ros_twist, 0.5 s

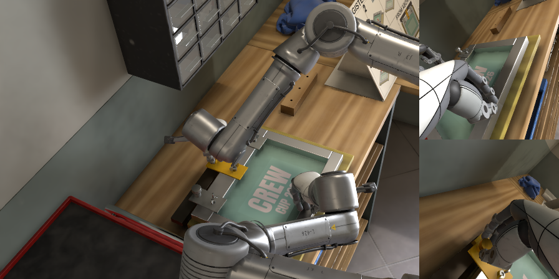R 727 -130 899, 0 0 -100, 31 -95 -1, 17, tips 16 33 134, 26 66 135, 6 65 134, -11 45 61. L 435 -84 878, 1 0 -100, -74 67 -1, 0, tips 18 -44 133, 24 -57 134, 6 -59 134, -11 -61 131. Base. Camera 222 631 1926, 38 -57 -73, -88 -45 -11

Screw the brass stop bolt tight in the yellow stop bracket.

right_twist: {linear: {x: -0.002, y: 0.002, z: -0.002}, angular: {x: 0.00, y: 0.00, z: -0.59}}
right_gripper: {position: 0.001}
right_thumb: {thumb_x: 0.000, thumb_y: 0.000, thumb_z: 0.000}
right_index: {index_x: 0.000, index_y: 0.000, index_z: 0.000}
right_middle: {middle_x: 0.000, middle_y: -0.003, middle_z: -0.002}
right_ring: {ring_x: 0.000, ring_y: 0.002, ring_z: -0.001}
left_twist: {linear: {x: 0.000, y: 0.001, z: 0.000}, angular: {x: 0.00, y: 0.00, z: 0.00}}
left_gripper: {position: 0.002}
left_thumb: {thumb_x: 0.000, thumb_y: 0.000, thumb_z: 0.000}
left_index: {index_x: 0.000, index_y: 0.000, index_z: 0.000}
left_middle: {middle_x: 0.000, middle_y: 0.000, middle_z: 0.000}
left_ring: {ring_x: 0.000, ring_y: 0.000, ring_z: 0.000}
cmd_vel: {linear: {x: 0.000, y: 0.000}, angular: {z: 0.000}}
